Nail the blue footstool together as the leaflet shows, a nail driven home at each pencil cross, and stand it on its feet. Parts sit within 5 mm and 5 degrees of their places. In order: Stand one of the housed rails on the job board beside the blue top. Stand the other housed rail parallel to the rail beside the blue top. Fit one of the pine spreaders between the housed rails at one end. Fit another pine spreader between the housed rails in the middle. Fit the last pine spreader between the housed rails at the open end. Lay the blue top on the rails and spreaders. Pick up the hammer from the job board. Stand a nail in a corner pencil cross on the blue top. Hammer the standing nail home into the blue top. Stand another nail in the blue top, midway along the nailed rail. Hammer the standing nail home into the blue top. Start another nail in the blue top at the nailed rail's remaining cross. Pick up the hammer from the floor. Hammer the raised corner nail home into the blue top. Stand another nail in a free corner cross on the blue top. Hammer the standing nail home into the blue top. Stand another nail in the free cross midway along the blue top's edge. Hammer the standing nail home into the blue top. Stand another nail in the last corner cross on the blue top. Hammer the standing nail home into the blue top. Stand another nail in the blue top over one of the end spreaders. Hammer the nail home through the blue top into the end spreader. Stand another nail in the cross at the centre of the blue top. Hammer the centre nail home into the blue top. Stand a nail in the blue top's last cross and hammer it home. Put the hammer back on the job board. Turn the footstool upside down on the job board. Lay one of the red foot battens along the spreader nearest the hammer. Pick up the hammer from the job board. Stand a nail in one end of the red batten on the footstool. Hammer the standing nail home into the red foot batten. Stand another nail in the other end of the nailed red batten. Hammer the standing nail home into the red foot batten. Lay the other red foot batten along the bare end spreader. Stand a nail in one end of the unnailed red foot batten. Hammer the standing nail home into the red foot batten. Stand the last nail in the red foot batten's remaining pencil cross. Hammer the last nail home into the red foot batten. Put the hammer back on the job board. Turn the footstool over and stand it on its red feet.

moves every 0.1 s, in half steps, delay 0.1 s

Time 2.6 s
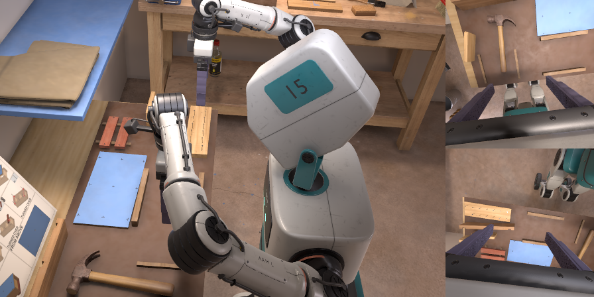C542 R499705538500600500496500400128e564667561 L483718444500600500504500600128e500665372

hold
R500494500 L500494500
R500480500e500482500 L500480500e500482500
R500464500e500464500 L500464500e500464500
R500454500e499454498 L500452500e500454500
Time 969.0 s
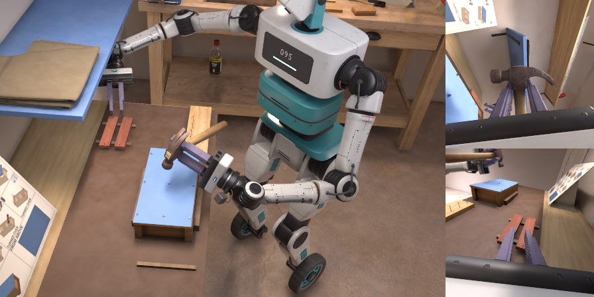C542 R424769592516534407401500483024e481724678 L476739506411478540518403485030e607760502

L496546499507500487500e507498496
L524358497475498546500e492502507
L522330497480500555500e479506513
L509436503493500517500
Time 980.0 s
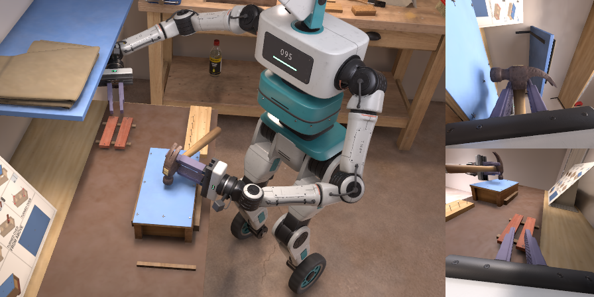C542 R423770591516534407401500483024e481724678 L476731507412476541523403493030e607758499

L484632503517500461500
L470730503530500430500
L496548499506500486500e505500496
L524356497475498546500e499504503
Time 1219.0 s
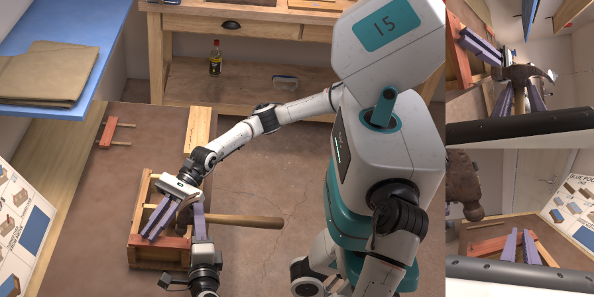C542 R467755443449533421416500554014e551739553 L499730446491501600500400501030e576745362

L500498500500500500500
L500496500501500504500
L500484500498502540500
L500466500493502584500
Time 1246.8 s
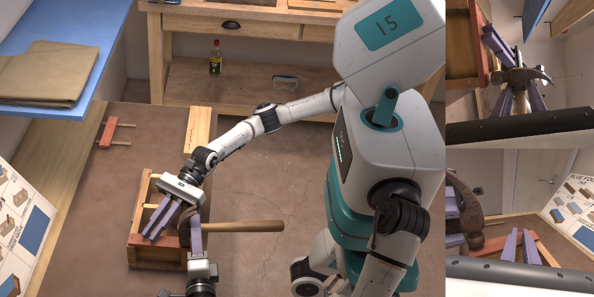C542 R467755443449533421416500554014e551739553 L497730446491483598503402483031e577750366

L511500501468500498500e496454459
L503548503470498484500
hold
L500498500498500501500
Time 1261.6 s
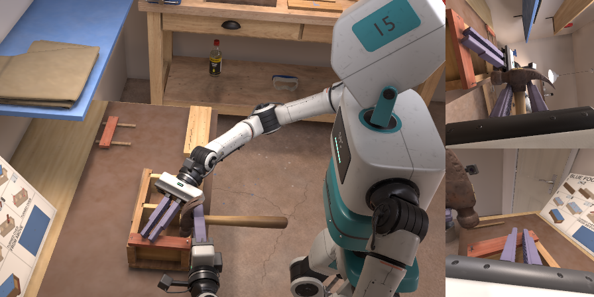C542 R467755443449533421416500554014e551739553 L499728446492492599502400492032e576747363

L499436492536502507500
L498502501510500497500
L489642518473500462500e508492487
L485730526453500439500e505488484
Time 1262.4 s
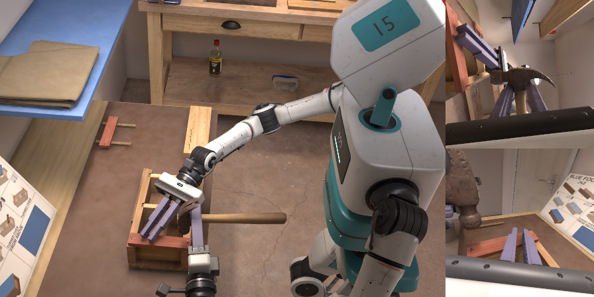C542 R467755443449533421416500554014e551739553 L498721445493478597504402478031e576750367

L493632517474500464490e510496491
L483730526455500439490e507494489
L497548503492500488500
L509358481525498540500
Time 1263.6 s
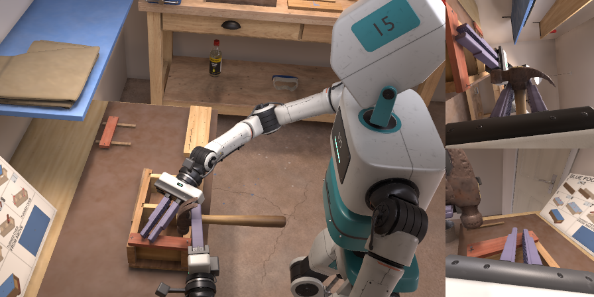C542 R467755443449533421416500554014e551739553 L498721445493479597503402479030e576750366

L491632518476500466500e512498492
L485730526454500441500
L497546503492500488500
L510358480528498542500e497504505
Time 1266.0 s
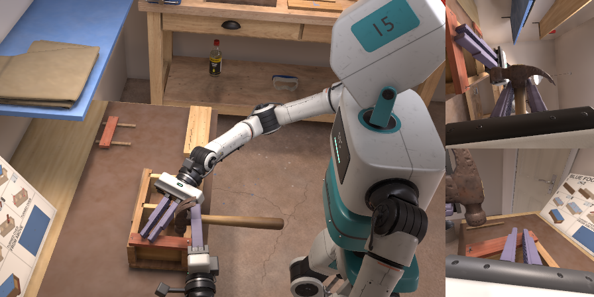C542 R467755443449533421416500554014e551739553 L499721445493479597503402479030e576750366

L491636518474500464500
L483732526455500439500e506494492
L497548503492500488500e503498497
L510364480522500541500e496496499
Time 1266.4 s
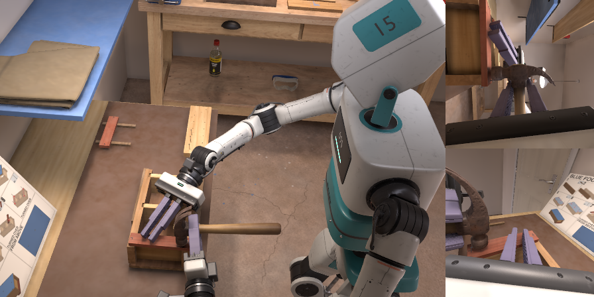C542 R467755443449533421416500554014e551739553 L498743448490494599485401492029e577750365

L509366482510500539500
L508500499470500510500
L501548504471498495500
L498520501489500497500
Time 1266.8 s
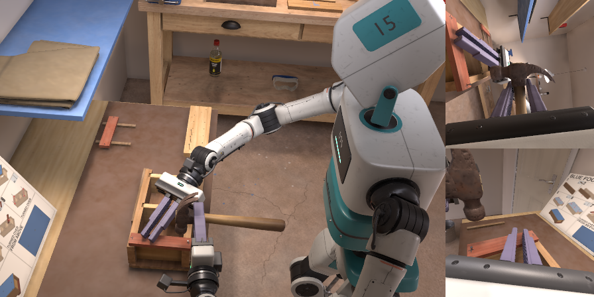C542 R467755443449533421416500554014e551739553 L499731446491499600499400499029e577745361

L500502500498500501500
hold
hold
hold
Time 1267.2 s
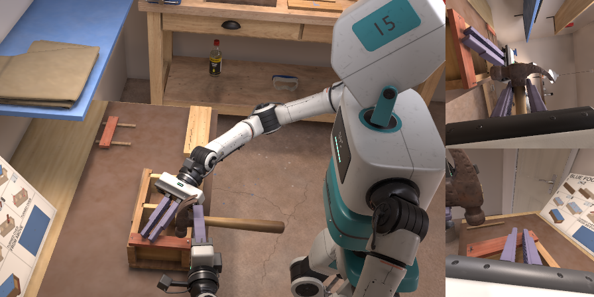C542 R467755443449533421416500554014e551739553 L499732446491500600499400500029e577744361

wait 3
L498500501
hold
hold
L500498500
L500488500498500528500
L500472500494500573500
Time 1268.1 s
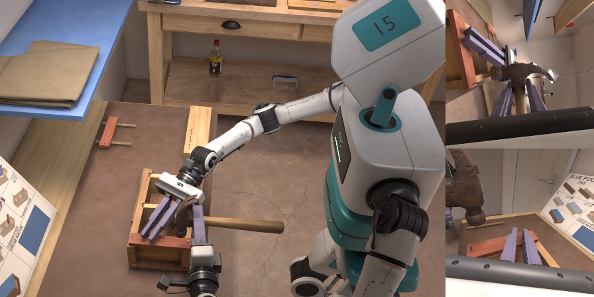C542 R467755443449533421416500554014e551739553 L499732446491500600502400500029e576745361

L500464500490500602500
L500470500491500610500e492518521
L498478501491500612500e491518524
L500480500491500612500e491520526
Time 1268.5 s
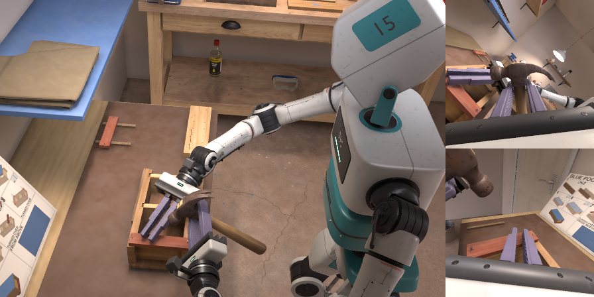C542 R467755443449533421416500554014e551739553 L499725446491500600570429506029e575749366

L500484500492500587500e492514521
L498492501496500541500e497506509
L498498501499500511512
hold
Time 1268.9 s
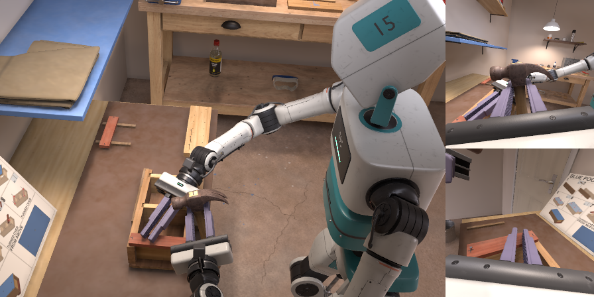C542 R467755443449533421416500554014e551739553 L499723446491500600596473508029e574751369

hold
hold
hold
hold
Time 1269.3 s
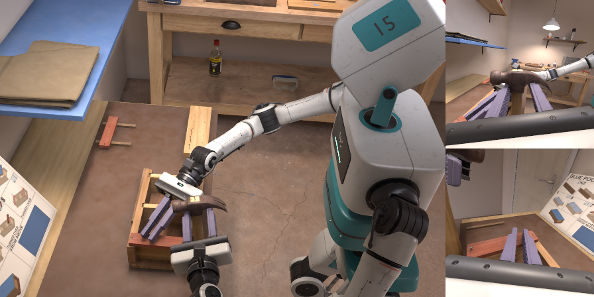C542 R467755443449533421416500554014e551739553 L499723446491501600596473509041e574751369

L500500500502500499460
L499500498502500499460
L499498498500500500460
hold
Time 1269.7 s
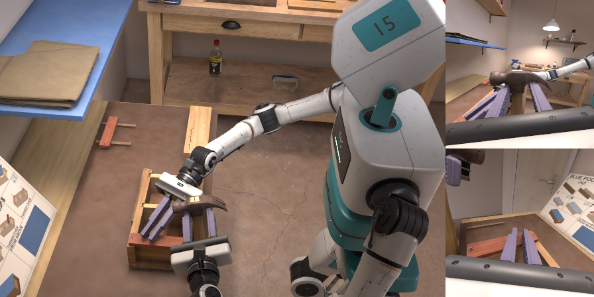C542 R467755443449533421416500554014e551739553 L499723446491500600596472508042e574751369

hold
L500500500501502502467
hold
hold
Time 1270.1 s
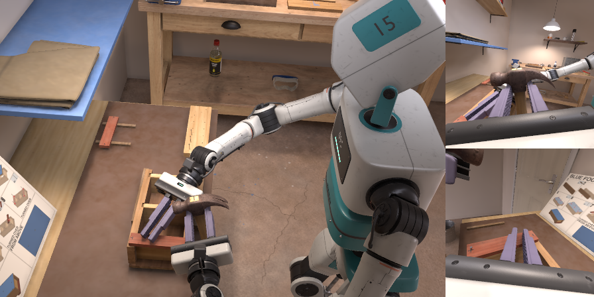C542 R467755443449533421416500554014e551739553 L499723446491500600596473509032e574751369

L501500502502500474500
L500508500507500429500
L500516500509500396500
L500520500510500388500
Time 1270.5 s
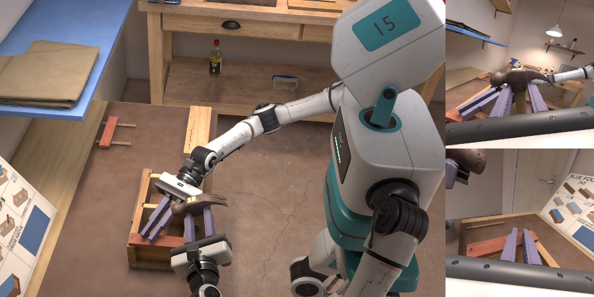C542 R467755443449533421416500554014e551739553 L499725446492500600580441507032e574749366

L499524498510498388500e509476470
L499532498509500388500
L499528498508500413500
L498514501504500459500
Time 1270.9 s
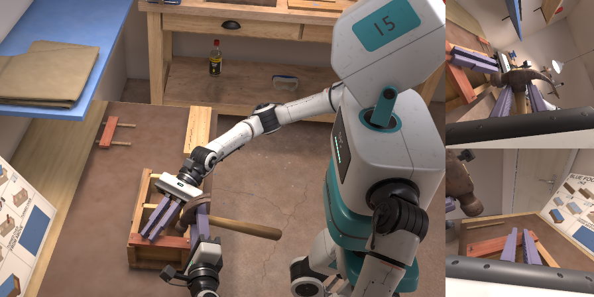C542 R467755443449533421416500554014e551739553 L499731446492500600509400501032e576745361

hold
L500498500
hold
hold
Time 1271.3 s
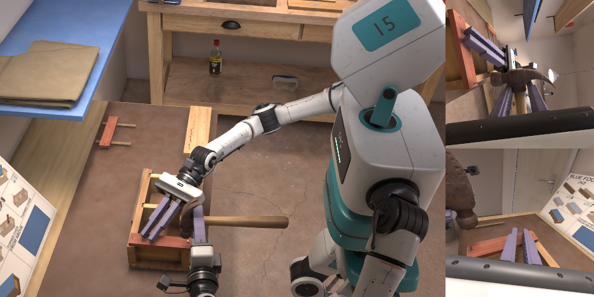C542 R467755443449533421416500554014e551739553 L499732446491500600500400500032e576745361

hold
L500496500
hold
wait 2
L499452498528500510500
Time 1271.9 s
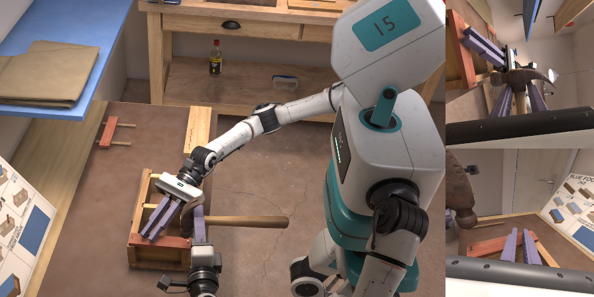C542 R467755443449533421416500554014e551739553 L499732446491500600500400500032e576745361

L500412494554502517500
L499436492540502513500
L496500499510500497500
L489642518471500461500e514492483
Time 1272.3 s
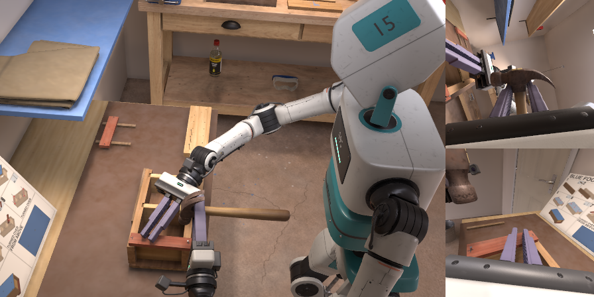C542 R467755443449533421416500554014e551739553 L499721445493476597507403476032e576752368

L488732527452500440500e511488482
L497550505492500488500e507498496
L509358482525498540500e495502504
L508330479535500544500
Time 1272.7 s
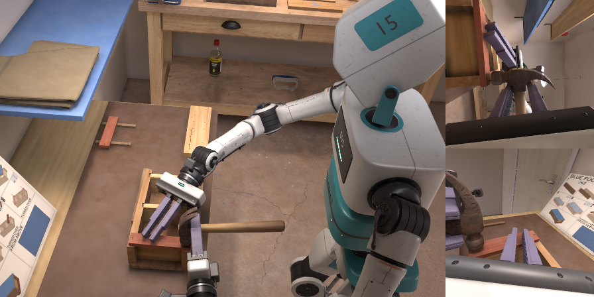C542 R467755443449532421416500554014e551739553 L498730447491481598500402481032e578751367

L508442493509502514500
L493632517474500464500
L483730526455500439500e511494488
L497548503494500487500e505500496
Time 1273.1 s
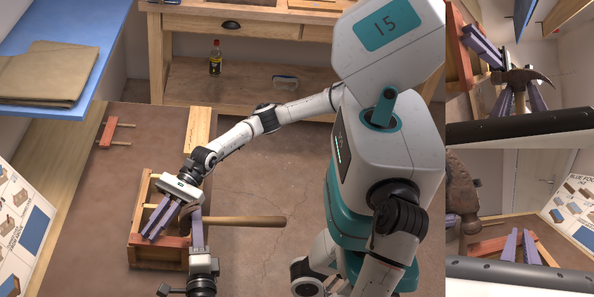C542 R467755443449533421416500554014e551739553 L497741448490489599487402488032e577751366

L509358481525498540500e495502504
L508330479535500544500
L506442494509500514500
L490632516474500464500
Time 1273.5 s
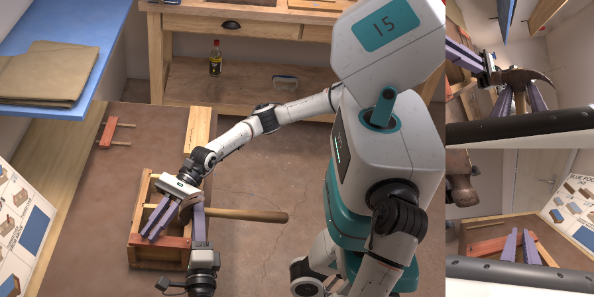C542 R467755443449533421416500554014e551740553 L499722446493477597507403477032e576751367

L485730526455500439500e509494489
L497548505494500487500e505498496
L509358481526498542500e495502506
L508330479535500544500
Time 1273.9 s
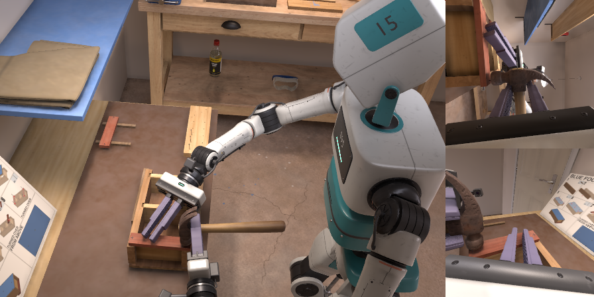C542 R467755443449533421416500554014e551739553 L498730447491481598500402481032e577751367

L508440493511502513500
L492630515476500466500
L483730524455500439500e509494489
L497548503492500488500e505496494
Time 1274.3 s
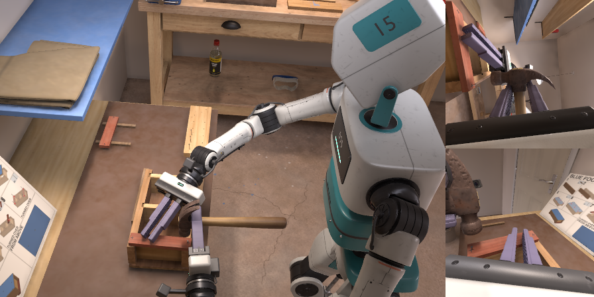C542 R467755443449533421416500554014e551739553 L497741448490490599487402488033e577751366

L509358482526498542500e497502503
L508330479537500543500e491506511
L506440492509500514500
L492630515475500466500
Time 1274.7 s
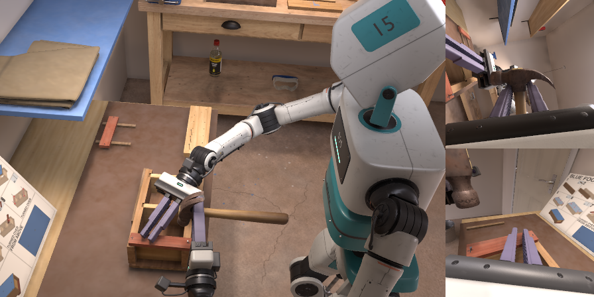C542 R467755443449533421416500554014e551739553 L499722446493477597506403478032e576750367

L485728526455500439500
L497546505494500487500e505500496
L509358482526498542500e494500502
L508330479535500544500
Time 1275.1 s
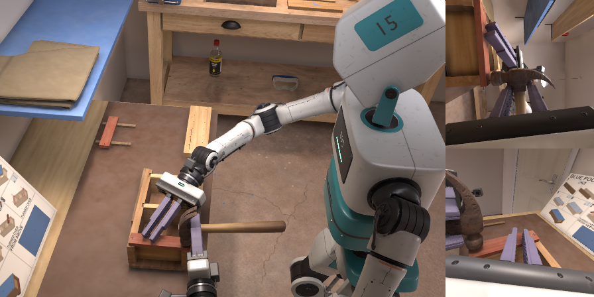C542 R467755443449533421416500554014e551740553 L498730447491481598500402481032e577751367

L508440491511502513500
L492630515476500466500
L483730526455500439500e509494489
L497548505492500488500e505496494
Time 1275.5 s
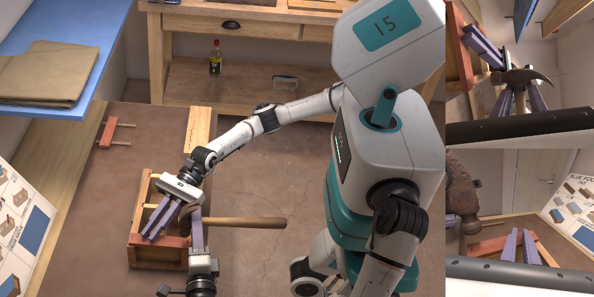C542 R467755443449533421416500554014e551739553 L497741448490490599486402489033e577751366

L509358481526498542500e497502503
L508330479537500543500
L506440492509500514500
L492630515475500466500
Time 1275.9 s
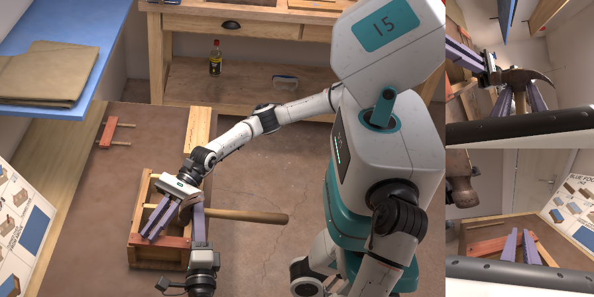C542 R467755443449533421416500554014e551740553 L499722446493477597506403478032e576751366

L485728526455500439500e510494491
L497548505494500487500e506498498
L509358481526498542500e495502506
L508330479535500544500e489506512
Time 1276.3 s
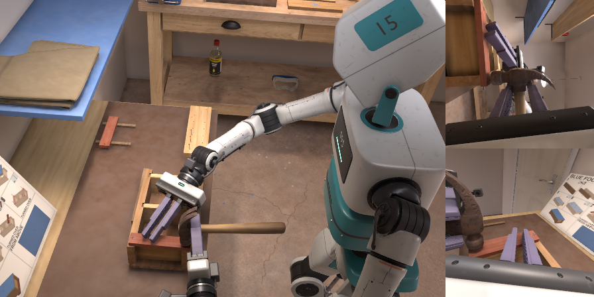C542 R467755443449533421416500554014e551739553 L498730447491481598499402481032e577751367

L508440493509502514500e494498502
L493630517476500466500e512498490
L483730524455498439500e509496489
L497548503492500488500e506500498
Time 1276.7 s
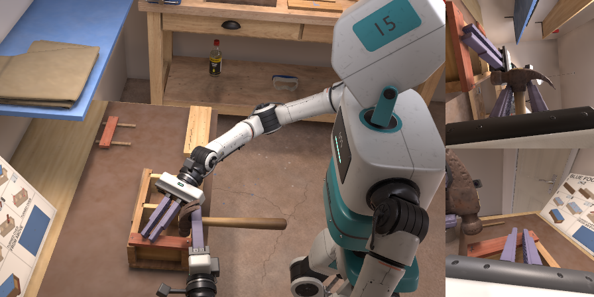C542 R467755443449533421416500554014e551739553 L497742448490490599486402489033e577750366

L509364481521498540500e496498501
L508374485508502533500e493482483
L508496499468500504500e494454460
L503546501468498493500
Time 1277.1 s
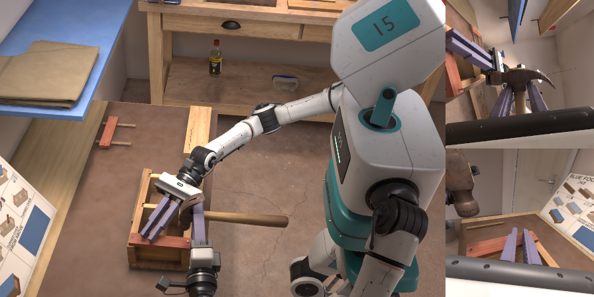C542 R467755443449533421416500554014e551739553 L499729447491495599501400495032e577745362

L497518499
hold
L500496500
L500490500504500501500
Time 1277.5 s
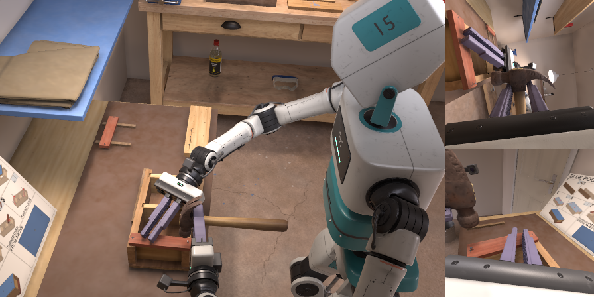C542 R467755443449533421416500554014e551739553 L499732447491500600500400500032e577744360

L501452496527502506500
L502420493547504510500
L502440493536502507500e498540540
L500500500510500497500e503524522
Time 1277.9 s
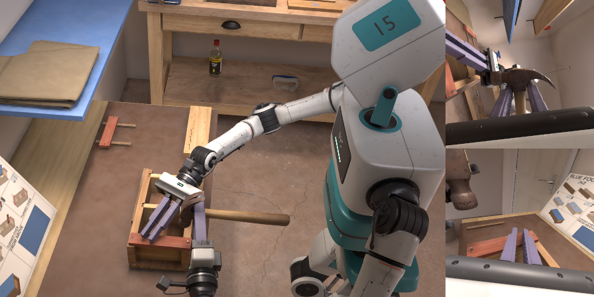C542 R467755443449533421416500554014e551739553 L499720445493476597505403477032e576751367

L490630516476500466500
L484736528453500437500
L494584508485500478500
L507374481522498537500e497502505
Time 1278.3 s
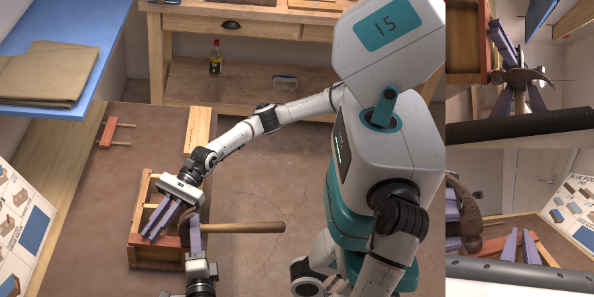C542 R468755443449533421416499554014e551739553 L498742448490493599486401491032e578752367

L508332479535500545500e490506509
L509406489
L495594512483500474500
L483736526452500435500e513494488
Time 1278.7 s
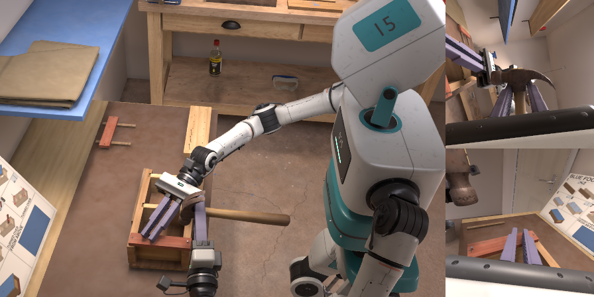C542 R467755443449533421416500554014e551740553 L498730447491484598497401483032e577752367

L495598510481500474500e506496494
L507372481525498538500e495502506
L510330478535500545500e488506510
L507406487515500522500
